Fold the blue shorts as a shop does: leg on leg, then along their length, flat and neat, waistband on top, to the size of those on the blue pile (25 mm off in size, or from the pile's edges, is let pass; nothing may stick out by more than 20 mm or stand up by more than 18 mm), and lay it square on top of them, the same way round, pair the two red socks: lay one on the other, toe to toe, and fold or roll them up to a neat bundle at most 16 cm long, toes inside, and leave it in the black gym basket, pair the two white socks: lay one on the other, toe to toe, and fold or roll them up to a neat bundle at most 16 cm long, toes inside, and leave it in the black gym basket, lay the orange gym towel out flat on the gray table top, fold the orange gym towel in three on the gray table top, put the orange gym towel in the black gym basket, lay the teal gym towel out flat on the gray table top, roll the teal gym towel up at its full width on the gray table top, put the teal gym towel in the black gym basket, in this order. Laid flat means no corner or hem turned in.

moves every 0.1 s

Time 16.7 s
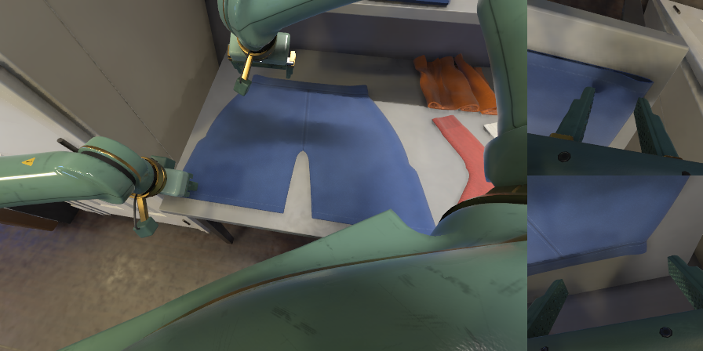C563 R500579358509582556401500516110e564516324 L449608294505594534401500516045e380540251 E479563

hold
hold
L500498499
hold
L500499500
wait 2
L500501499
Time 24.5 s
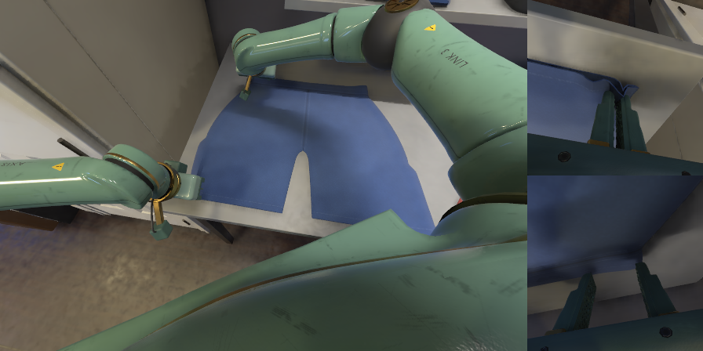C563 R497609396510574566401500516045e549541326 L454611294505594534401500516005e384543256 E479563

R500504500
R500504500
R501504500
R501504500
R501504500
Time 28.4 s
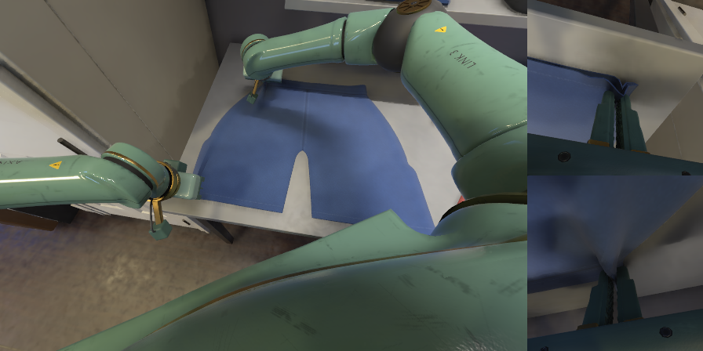C563 R502611395510574566401500516006e554542326 L455610294505594534401500516005e384542256 E479563

R504494499 L505488499
R504492498 L506486499499500501500
R503491497 L507485498498500501500
R504491498 L507485498498500500500
R504491498 L507484498498500500500
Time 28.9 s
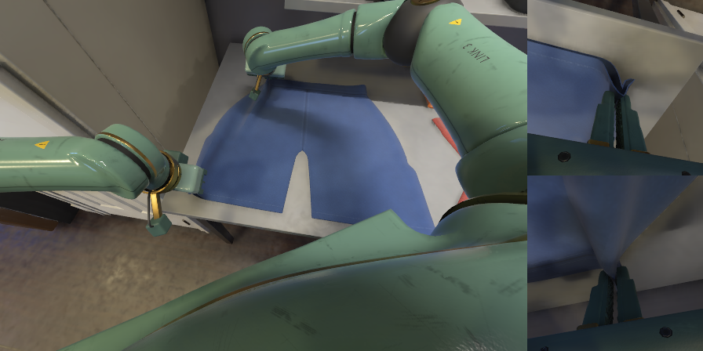C563 R504607394511574566401500516006e557540326 L458602293505595531401500516005e386536259 E479563

R504491497 L508483498498500500500
R506491497 L509483498498500500500
R507491496 L510482498497500501500
R506491495 L511481498497500501500
R507491496 L513481498497500500500
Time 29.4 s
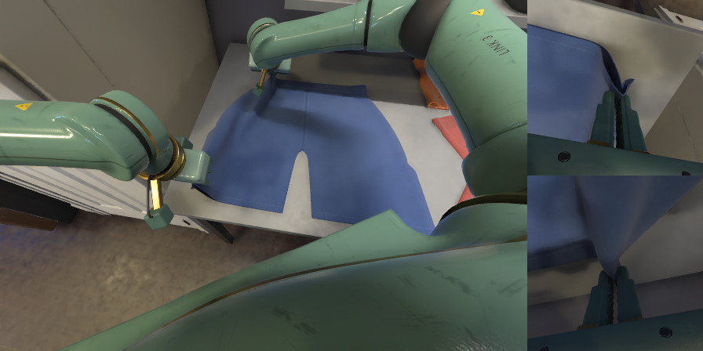C563 R507602392511574566401500516006e562537326 L464592292504596527401500516005e391527263 E479563

R508491495 L514480497497500500500
R509491494 L514480497497500501500
R510491494 L515480497497500501500
R511491494 L516480497497500500500
R511491494 L517480497497500500500
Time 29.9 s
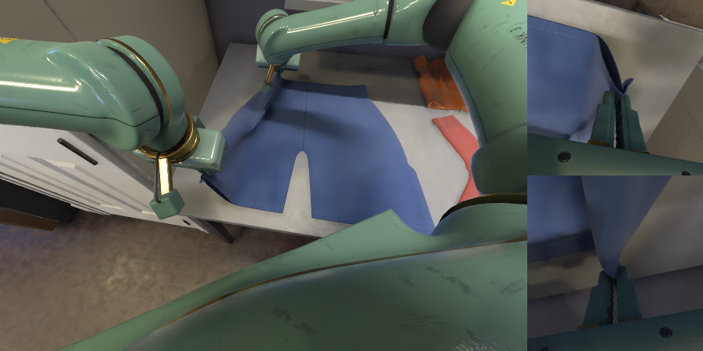C563 R512597389510574566401500516006e569534326 L472581291503598521401500516005e399516267 E479563

R511491494 L517480497497500500500
R511492493e510492498 L518480497497500501500
R511493493 L518480497497500501500
R511492494 L518480497497500500500
R512493494 L519481497497500500500
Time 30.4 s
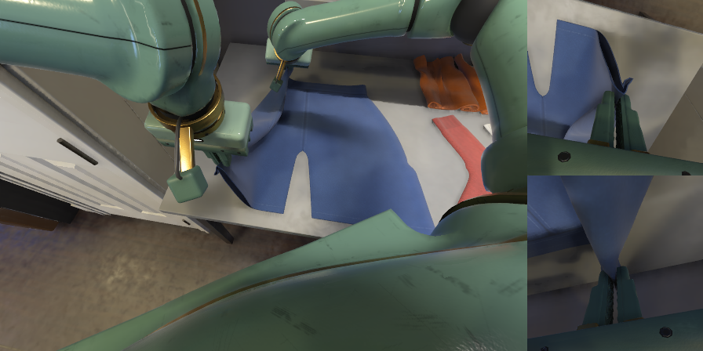C563 R518593386510574566401500516006e575530324 L482570289502599515401500516005e409506269 E479563

R512492493 L519480497497500500500
R512493493 L519481497496500500500
R512493494 L519482497496500500500
R512494495 L520483497497500501500e519491503
R512495495 L520484496497500501500
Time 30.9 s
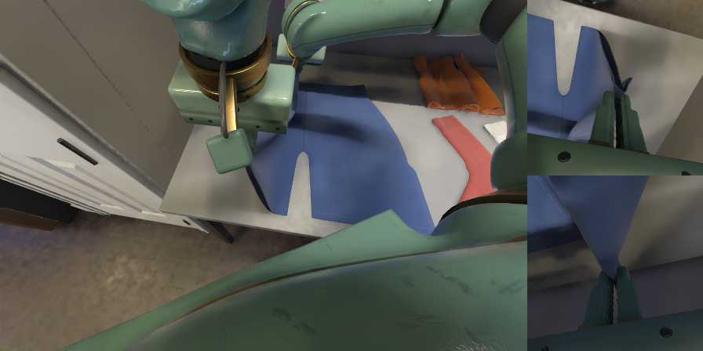C563 R525590382510575566401500516006e583528321 L493560288501600509401500515005e420499271 E479563

R512496494 L519485496497500500500
R512496494 L519487496498500500500
R511497495 L519488496498500500500
R511498496 L519490495498500500500
R511499497 L518491495498500500500
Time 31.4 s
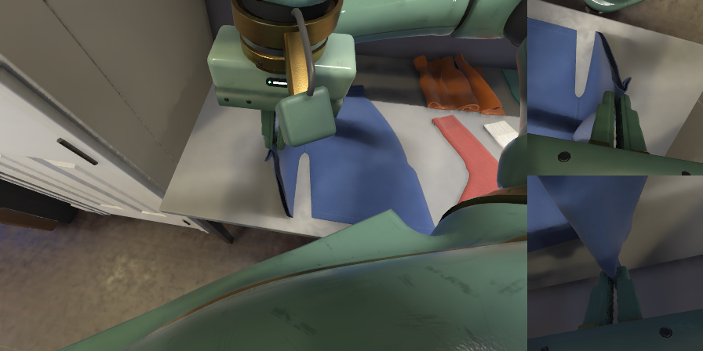C563 R531589380510575566401500516006e590528319 L503554286501600504401500515005e431494271 E479563

R511499496 L518492495
R510499496 L517492494499501500500
R510498497 L516493494499500500500
R509498497 L516494494498500500500
R508499497 L515495495
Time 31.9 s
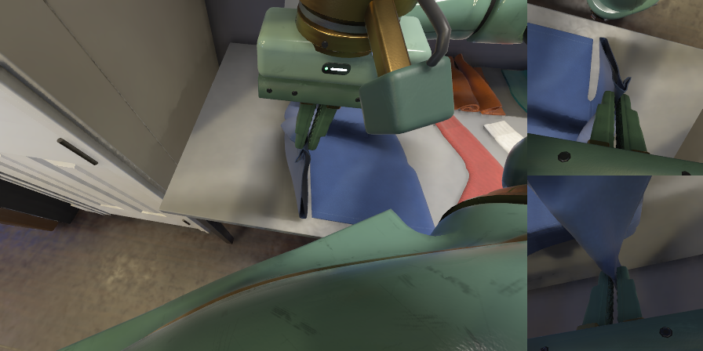C563 R537588378510575566401500516006e595528316 L513550283500600501401500516005e440492270 E479563

R507499498 L513496495499500500500
R507499498 L512496495
R507499498 L511497495499500500500
L506498496
L502499499
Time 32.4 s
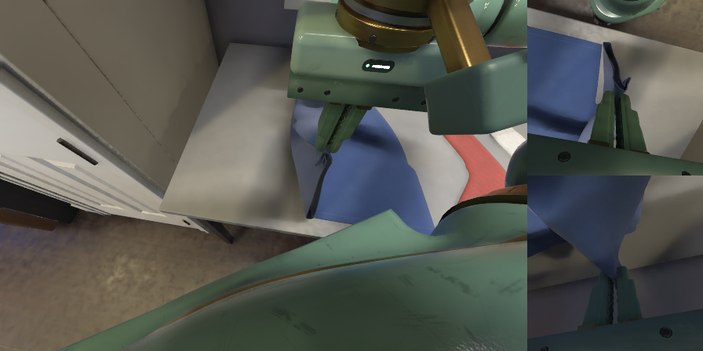C563 R540588378510575566401500516006e598529314 L518549281500600500401500516005e446491270 E479563

hold
hold
L500499499
hold
R500499499
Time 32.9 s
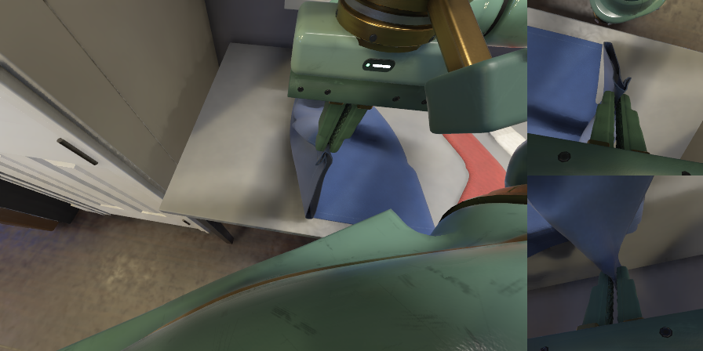C563 R540588378511575566401500516006e598529314 L518549281500600500401500516005e446491270 E479563

hold
hold
R500499499
hold
hold
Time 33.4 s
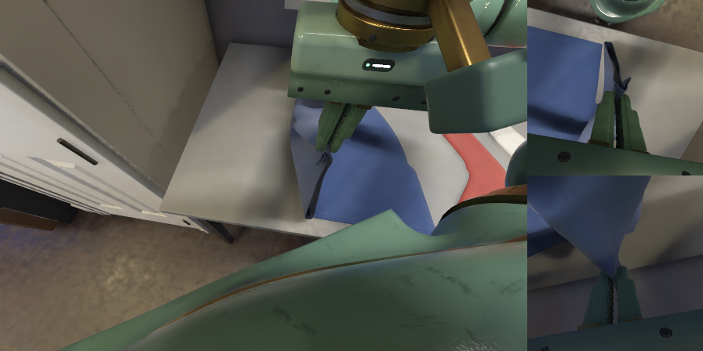C563 R540588378511575566401500516006e598529314 L518549281500600500401500516005e446491270 E479563

hold
hold
hold
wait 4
L499499499
R498499500 L498499500 B499499500
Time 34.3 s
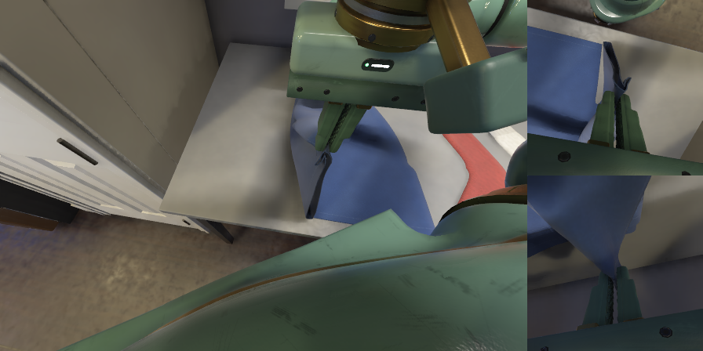C563 R540588378511575566401500516006e598529314 L517549281500600500401500516005e446491270 E479563

R497499500 L497499500 B498498500
R497499500 L497499500 B498497500
R496499500 L497499500 B498496500
R495500501 L495500500 B498496500
R495499501 L494500500 B497495500
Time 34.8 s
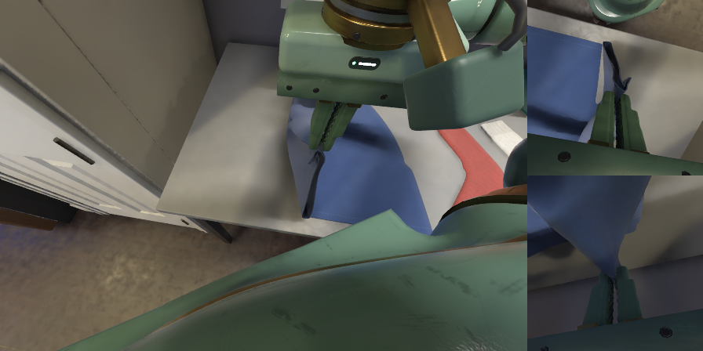C563 R537588378511575566401500516006e596529315 L515549282500600500401500516005e444491270 E479563

R493499500 L493499500 B496494500
R493499500e492495504 L494499500 B496494500
R492499501 L493499501 B496494500
R491499501 L491499502 B495493500
R491500501 L490500501 B495492500
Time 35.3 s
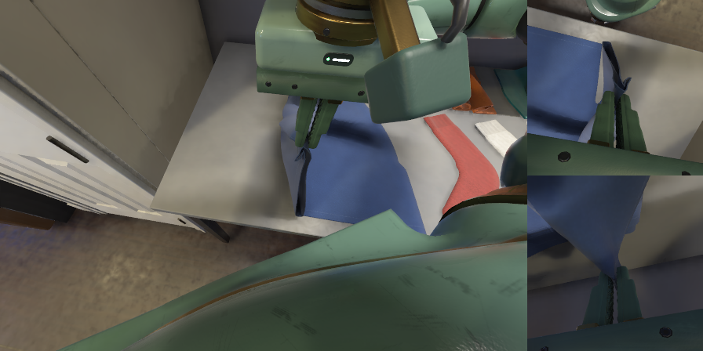C563 R533588379511575566401500516006e592527317 L511549283500600500401500516005e440491270 E479563

R491499501 L491500500 B495491500
R490499502 L490499502 B494491500
R489499502 L489499502 B494491500
R488499501 L488499501 B494490500
R487499502 L488500502 B493489500
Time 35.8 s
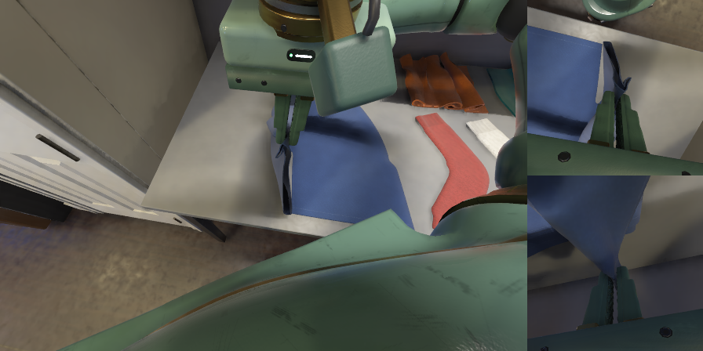C563 R527588380511575566401500516006e586527320 L505549284500600500401500516005e434491270 E479563

R488499502 L488500502 B493489500
R487499501 L487499501 B492489501
R486499502 L486499502e487504500 B492488501
R486499502 L486499502 B492487500
R486500503 L486499503 B492487500
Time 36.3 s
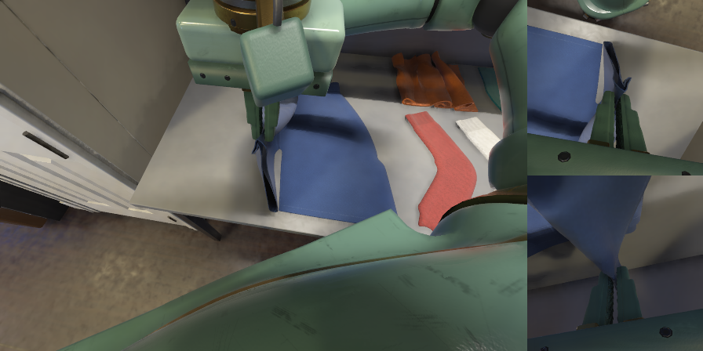C563 R519588382511575566401500516006e579527323 L497549286500600500401500516005e427493269 E479563

R485500502 L485499502 B492487500
R484499502 L484499502 B491487500
R484499502 L484499503 B491487500
R485498503 L485500502 B491486500
R485499503 L485500502 B491486500
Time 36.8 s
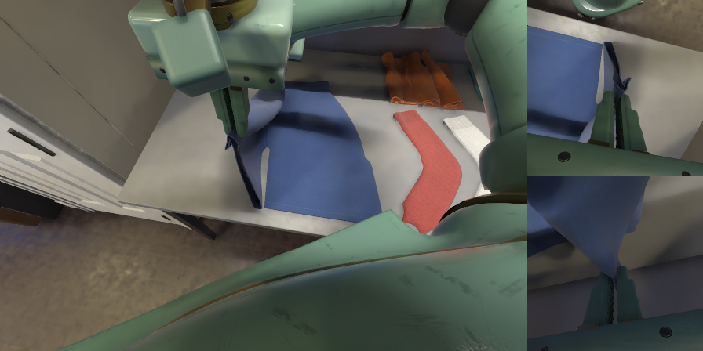C563 R511588384511575566401500516006e570527325 L489549287500600500401500516005e419494268 E479563

R484499502 L484499503 B491486500
R483499502 L484499503 B491486500
R483499503 L484499503 B491486500
R484499503 L484499503 B491486500
R484499503e483498501 L483500502 B491485500
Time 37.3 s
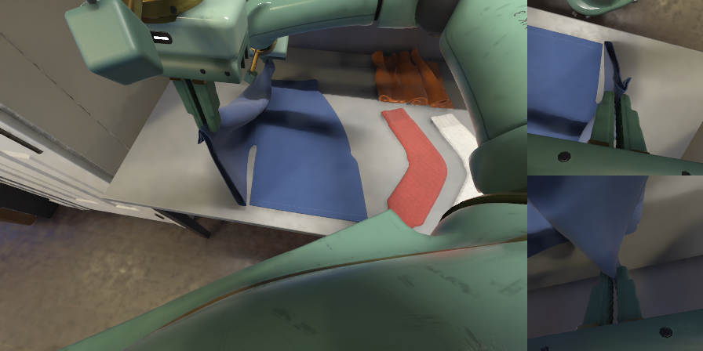C563 R502588386511575566401500516006e561528326 L480549289500600500401500516005e411495265 E479563

R484499502 L483500502 B491485500
R484499502 L484499503 B491486500
R484500502 L484499503 B491486500
R483499503 L484499502 B491486501
R484499503 L485499502 B491486501
